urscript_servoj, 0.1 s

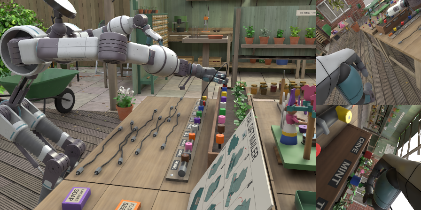R joints 130 13 -111 78 6 -49 22, 1033 88 160, 89 -41 -20, 41 91 -2, 0, tips 25 43 134, 28 69 136, 9 55 79. L joints 133 105 -80 115 96 -69 0, 541 596 233, 0 0 -100, -98 18 0, 9, tips 24 -37 133, 26 -79 135, 9 -54 93. Torso joints 290. Base. Camera 1034 -1515 499, -21 94 -28, 98 22 -1
servoj([2.2761, 0.2292, -1.9382, 1.3697, 0.1008, -0.8542, 0.3881]) # right
rq_move(255) # right
set_thumb([0.025, 0.043, 0.134]) # right
set_index([0.028, 0.069, 0.136]) # right
set_middle([0.009, 0.055, 0.079]) # right
servoj([2.3136, 1.8289, -1.3971, 2.0052, 1.6694, -1.2048, 0.0033]) # left
rq_move(236) # left
set_thumb([0.024, -0.037, 0.133]) # left
set_index([0.026, -0.079, 0.135]) # left
set_middle([0.009, -0.054, 0.093]) # left
set_torso([0.290])
set_base([0.000, 0.000, 0.0000])

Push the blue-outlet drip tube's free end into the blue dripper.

servoj([2.2709, 0.2312, -1.9375, 1.3708, 0.0947, -0.8556, 0.3903]) # right
set_thumb([0.029, 0.071, 0.117]) # right
set_index([0.033, 0.042, 0.115]) # right
set_middle([0.009, 0.056, 0.079]) # right
rq_move(235) # left
set_index([0.026, -0.080, 0.136]) # left
set_base([0.000, 0.000, -0.0001])
